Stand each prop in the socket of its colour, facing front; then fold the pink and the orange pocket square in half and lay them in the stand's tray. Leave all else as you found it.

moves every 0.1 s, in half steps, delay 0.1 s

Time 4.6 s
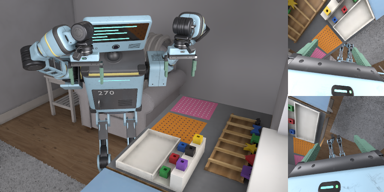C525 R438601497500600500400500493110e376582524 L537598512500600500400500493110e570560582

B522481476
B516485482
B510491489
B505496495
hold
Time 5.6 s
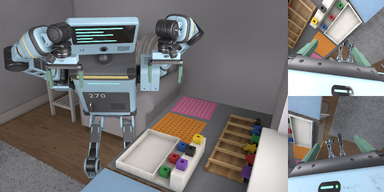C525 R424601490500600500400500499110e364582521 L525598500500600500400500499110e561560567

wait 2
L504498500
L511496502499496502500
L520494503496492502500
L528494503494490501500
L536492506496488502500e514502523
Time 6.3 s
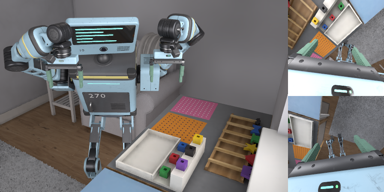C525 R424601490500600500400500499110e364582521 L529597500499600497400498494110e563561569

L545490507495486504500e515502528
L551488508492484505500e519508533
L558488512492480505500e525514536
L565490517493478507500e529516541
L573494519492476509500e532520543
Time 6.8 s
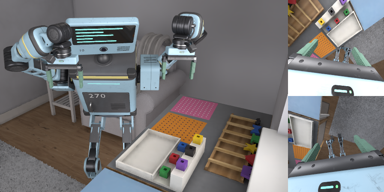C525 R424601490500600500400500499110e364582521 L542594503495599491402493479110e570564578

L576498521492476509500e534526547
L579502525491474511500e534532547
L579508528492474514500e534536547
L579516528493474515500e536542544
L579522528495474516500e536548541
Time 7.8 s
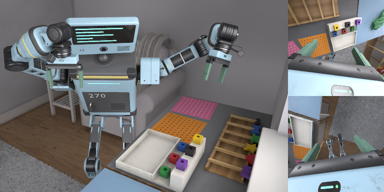C525 R424601491500600500400500499110e364582521 L585607516472592473432461438110e589590599

L536566503502484523500
L525570497505486522500e524572496
L514570490506490520500e521572485
L501570479507492519500e517566476
L491568473508494517500e514564469
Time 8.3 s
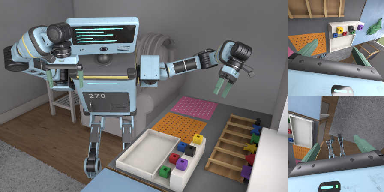C525 R424601490500600500400500499110e364582521 L591624515458586473448452429110e595609597

L481562467508498517500e510558464
L470556461510502514500e505550454
L464552456510504511500
L458546453511504509500e499538445
Re499496502 L455536456511504505500e496528441
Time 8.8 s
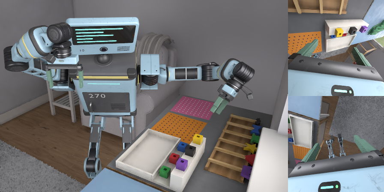C525 R424601490500600500400500499110e364581521 L583641504445582482454453425110e597622584

L454528457512506500500e494518442
Re502500501 L449522457513506498500e491510438
L453518462514506497500e490502444
L462512470514504492500e489494449
L468508476515502491500e488490455
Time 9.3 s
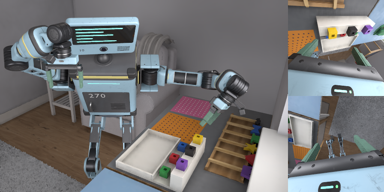C525 R424601490500600500400500499110e364581522 L571647494446584494450462422110e594624569

L474506481515500491500e489486458
L479504485515498488500e489484465
L484500488516498486500e488482469
L489498491516498486500e489478472
L494498494513496487500e491480476
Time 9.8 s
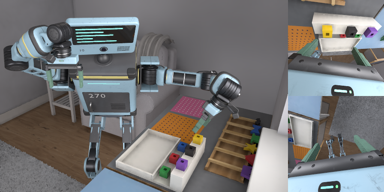C525 R424601490500600500400500499110e364581522 L565648489455589506448480417110e590620559

Re500500500 L497496498510496487500e490482482
L498494496510496487500
L499494497509496489500e491484485
L501494498508496491500
L503494499505496491500e494482494
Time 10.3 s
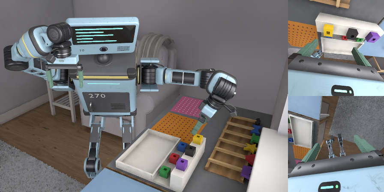C525 R424601490500600500400500499110e364581522 L564646488466593514450495414110e588615554

L502496501505496491500
L500496500503498495500
L500498500502500497500
hold
hold
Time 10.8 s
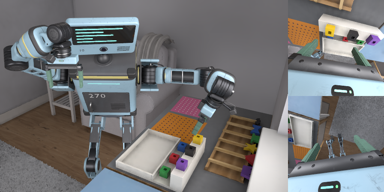C525 R424601490500600500400500499110e364581522 L565646488470594517451500413110e587613553

L514516492500498500460
L531534484500498500460
L545550476500500500460
L554562470500500500460
L560568467500500500467
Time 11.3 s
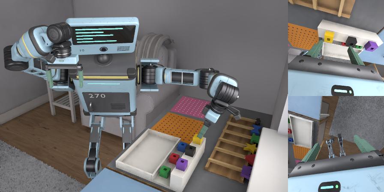C525 R424601491500600500400500499110e364581522 L572654484470594517452500412066e586616550

L563570466e479512461
L560570467
L558564467
L546550475
L530534481
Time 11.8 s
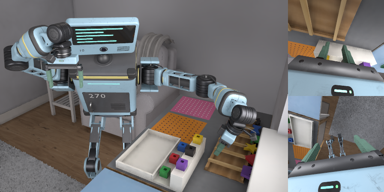C525 R424601490500600500400500499110e364581522 L588672476469594517452500412040e577621537

L515518491
hold
hold
hold
L506514501
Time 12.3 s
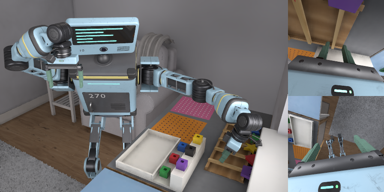C525 R424601491500600500400500499110e364581522 L591676474470594516452500412040e575623535

L511530505500498500500
L510540504
L504542500
L500538500
L500530500
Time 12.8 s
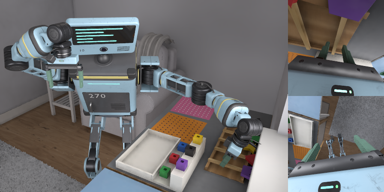C525 R424601490500600500400500499110e364581522 L593684475470594516453500412040e574627534

L500518500
hold
hold
L500500500500500500460
hold
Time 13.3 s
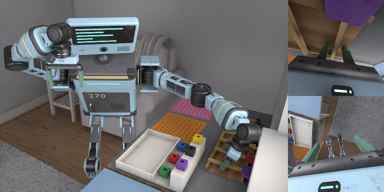C525 R424601490500600500400500499110e364581522 L593688475470594516453500412040e574629534

hold
hold
hold
hold
L500496500
L500476500
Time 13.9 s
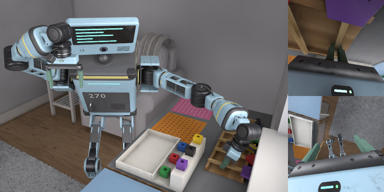C525 R424601490500600500400500499110e364581522 L593688475470594516453500412011e574629534

L497454501499500497500
L487448499496500491500
L476454497492500486500e537466546
L470456496489500484500
L460456496486500477500
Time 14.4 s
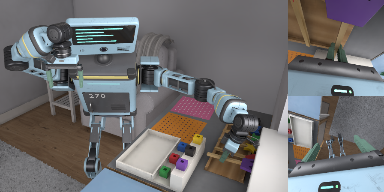C525 R424601490500600500400500499110e364581522 L589676474477597512453500412011e581621542

L452454494483500471500
L446454492482500468500
L446454492484502469500
L443454493484502469500
L443454493482500468500
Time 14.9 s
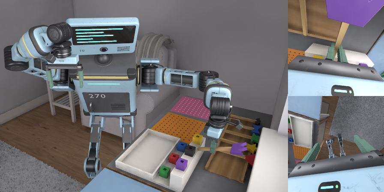C525 R424601490500600500400500499110e364581522 L576664473506600497452500412011e585615550

L446452492482500468500e490472489
L447452491484500469500
L444454484481500470500
L445458483480500471500
L448462477480500471500
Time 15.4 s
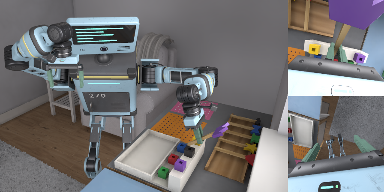C525 R424601491500600500400500499110e364581522 L562651471536591481452501412011e581609545

L456470480482500468500
L463476477482500468500
L465480473482500468500e462478462
L467486470483502466500
L469488467483502466500
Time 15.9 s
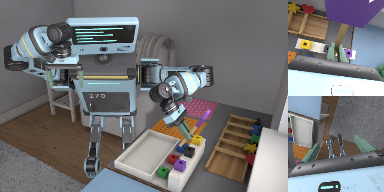C525 R424601490500600500400500499110e364581522 L549643463563570465452500412011e571604535

L472492466482500468500
L472492466482500468500
L472492466484500469500
L472492469485502472500
L479494477486502477500
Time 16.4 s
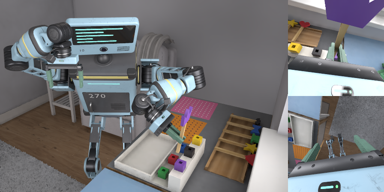C525 R424601490500600500400500499110e364581522 L542641455578545457452500412011e558604524

L486496484491500485500
L494498491495500492500
hold
L500500500
hold
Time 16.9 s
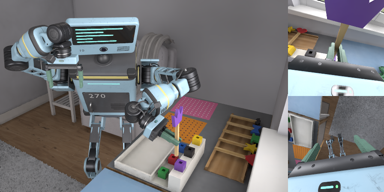C525 R424601491500600500400500499110e364581522 L539641452582534454451500413011e555604521

L503502499
L515510491502500501500e505500503
L529520483502500504500e510506504
L526526485502500504500e508508502
L511528493
L501530498
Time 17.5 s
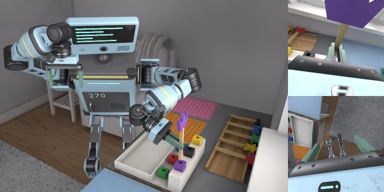C525 R424601490500600500400500499110e364581522 L544646449581537455451500413011e556606522

L498530499
L500536500
L500536500
L500522500
hold
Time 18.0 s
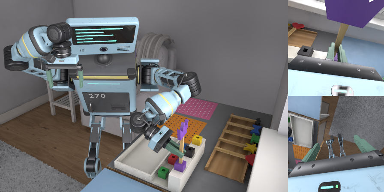C525 R424601490500600500400500499110e364581522 L544654449582536455451500413011e556610521

hold
L500504500502500501519
hold
hold
hold
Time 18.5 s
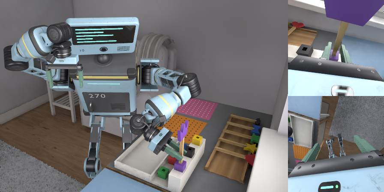C525 R424601490500600500400500499110e364581522 L544655449581537455451500413030e556611521

L492490505500500500510
L478478512498500499500
L465472530500500500500e493478500
L462474554504500505500e498462508
L473486575507500511500e509448520
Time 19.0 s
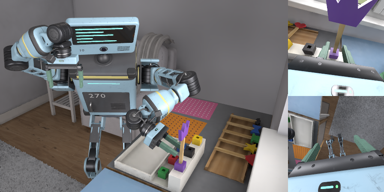C525 R424601490500600500400500499110e364581522 L537649458580539455451500413040e555606521

L489502587510500518500e526456530
L500510580510498518500e528462531
L503514560507498511500e519474523
L501508536
L501504517
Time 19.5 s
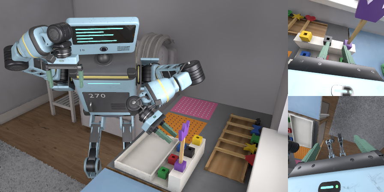C525 R424601490500600500400500499110e364581522 L536651474576549457451500413040e560597527

hold
L500500500
hold
B498502505
B495509519
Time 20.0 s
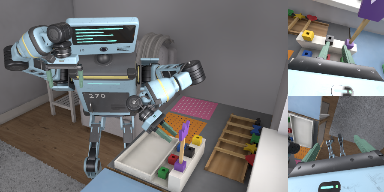C525 R425601490500600500400500498110e365581521 L537651475576549458452500412040e561597528

B490517537
B486522549
B486522549
B489518539
B495509521
